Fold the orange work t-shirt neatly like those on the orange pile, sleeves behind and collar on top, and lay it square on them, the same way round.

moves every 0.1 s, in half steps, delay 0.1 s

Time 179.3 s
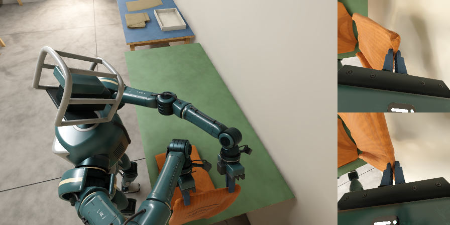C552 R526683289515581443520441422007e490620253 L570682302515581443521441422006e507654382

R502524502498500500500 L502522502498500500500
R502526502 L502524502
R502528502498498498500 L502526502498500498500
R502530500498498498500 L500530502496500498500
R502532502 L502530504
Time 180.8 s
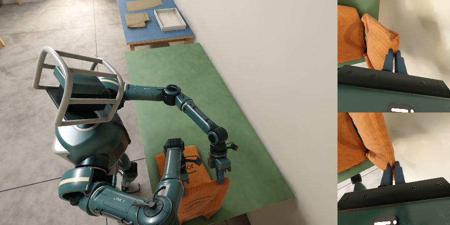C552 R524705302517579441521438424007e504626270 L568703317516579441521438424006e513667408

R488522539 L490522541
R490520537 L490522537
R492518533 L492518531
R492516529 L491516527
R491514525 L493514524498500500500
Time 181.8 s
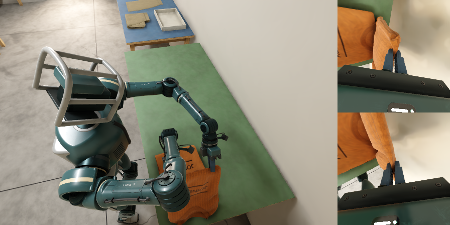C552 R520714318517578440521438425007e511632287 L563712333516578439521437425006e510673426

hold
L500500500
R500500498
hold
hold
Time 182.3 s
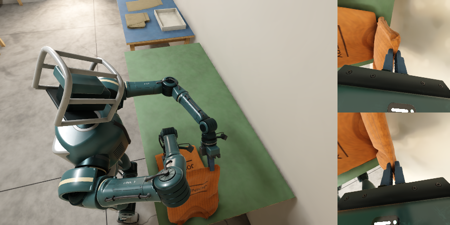C552 R519715319517578439521437425007e511632289 L563713334516578439521437425006e510674427

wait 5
R502500496 L502500496 B500502500
R503500490 L502500492 B499504500
R503500488 L503500488 B499506500
R503498484 L503498484 B498508500
R505498480 L505498480 B498510500
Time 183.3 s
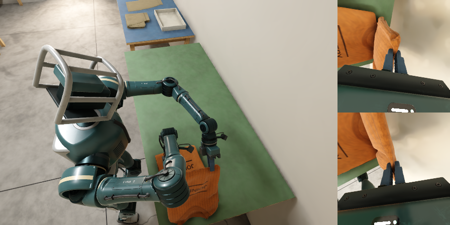C552 R520715319517578439521437425007e511632289 L563713333516578439521437425006e510674427

R505500478 L507498478 B498512500
R507500476 L507500474 B498514500
R508500471 L506500472 B497515500
R508498471 L506500472 B497515500
R506498470 L506498470 B497515500
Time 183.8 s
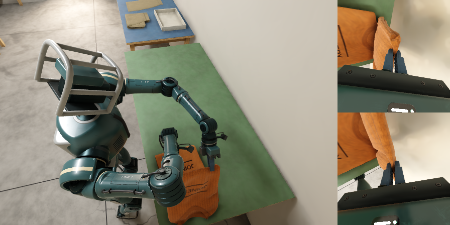C552 R520715319516578439521437425007e508631289 L563713334516578439521437425006e509674426

R508500471 L508500471 B497514500
R508500471 L508500471 B498514500
R507500474 L506500472 B498514500
R507500476 L505500476e503492474 B498513500
R505498480 L505500480 B498511500
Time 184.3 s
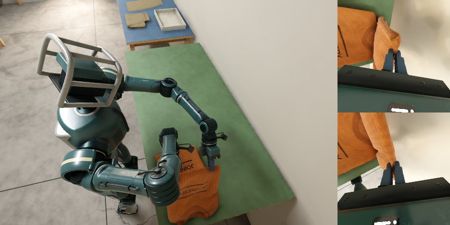C552 R520715319517578439521437425007e504631290 L563713333516578439521437425006e508674425

R503498482 L505498482 B498509500
R503500486 L503500486 B498507500
R503500490 L501500490 B499505500
R502500494
L502500498
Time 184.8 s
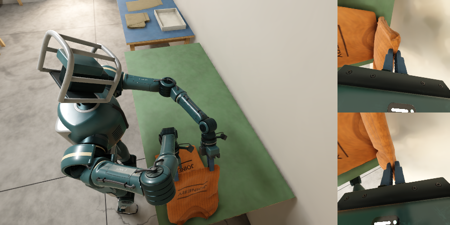C552 R519715319517578439521437425007e502631290 L563713334516578439521437425006e507673425

hold
hold
hold
hold
R497506510 L497506510
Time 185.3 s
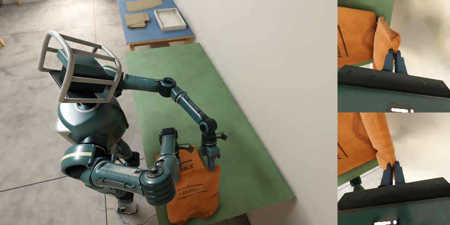C552 R520715319516578439521437425007e502631290 L563713333516578439521437425006e507673425

R493514520 L493514520
R491518527 L493518526
R492522529 L492520529498500500500
R490526533 L490524531
R488530537498500498500 L488528537
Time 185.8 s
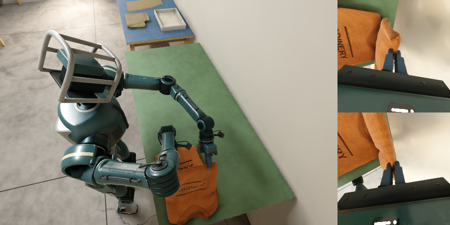C552 R518719325516578439521437425007e505634296 L561718339517578439521437425006e507675431

R486534541 L486534543498500500500
R484540545 L487540547
R485546549 L485546549498500498500
R483552551498500500500 L483550553e483522555
R483554551 L483554553498500500500e483522549
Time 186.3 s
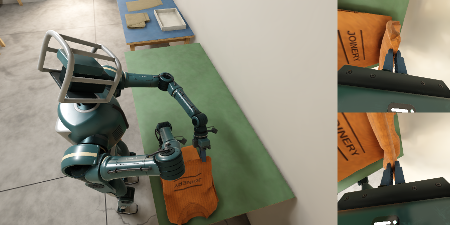C552 R514730337517577438520436426007e510641310 L557729352517577438520436426006e504682444

R483558551 L485556551
R485560549 L485560547498500500500
R485558547498500500500 L484558545
R484554543 L486554545498500500500
R486548541500500498500 L488548541
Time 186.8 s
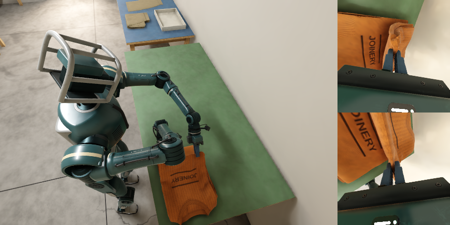C552 R510746350517575436520434427007e513655327 L553744365517576437520435427006e499689456

R488544537500500498500e494548538 L488544537498500498500
R490538533e495552526 L488538533
R492532529e495546520 L492534529498500500500e489514513
R491528525498500500500 L493528524
R493524520 L493524520498500500500
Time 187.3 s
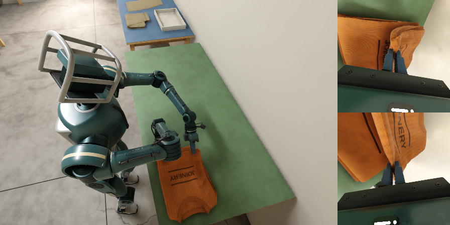C552 R507757359517575436519434428007e511669336 L550755374518575436520434428006e493695463

R493520518e495528510 L493520518
R497512510 L497512510
hold
hold
hold
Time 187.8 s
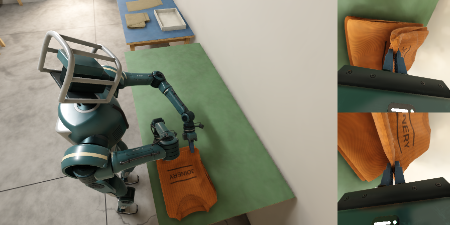C552 R506760362517574435519433428007e510674339 L549759377517574436520433428006e491697465

hold
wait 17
R498504504 L500504506
R498508508 L499508510498500498500
R499510512498500498500e494518508 L497510516
R497514516e492528508 L497512518
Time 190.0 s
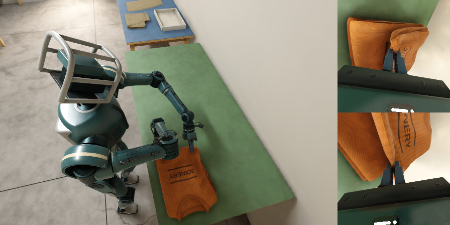C552 R506761363517574435519433428007e509675340 L549760379518574435520433429006e490698466

R497516520498500500500e490534509 L497516520498500500500
R495518520496500500500 L495518524496500500500
R493522524 L494520528
R493522526498500498500e483534519 L492522531498500498500
R493520524e483542515 L493520526498500498500
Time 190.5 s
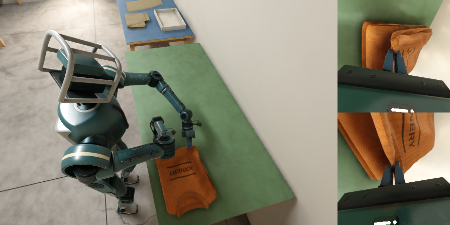C552 R505766369518573433519431430007e506683345 L547765385518573434519431430006e486701469

R493518522e483534517 L493520524498500500500
R495516520 L495516522
R495514518 L495514520
R497510514 L497512516
R497508510e492512506 L497510512
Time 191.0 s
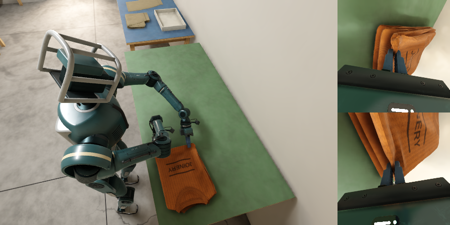C552 R503771374518572433519431430007e502690349 L546769391518572433519431431006e482703472

R498504506e496514498
Re498508500 L498502502
hold
hold
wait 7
R500502502502500500500 L500500504502500500500
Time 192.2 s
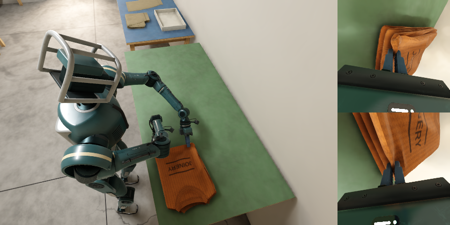C552 R503771375518572433519431430007e501692349 L545770392518572433519430431006e481704473

R498502504504500502500 L500500506504500502500
R498500506504500502500 L498500506506500502500
R498500506504500502500
hold
L500500502
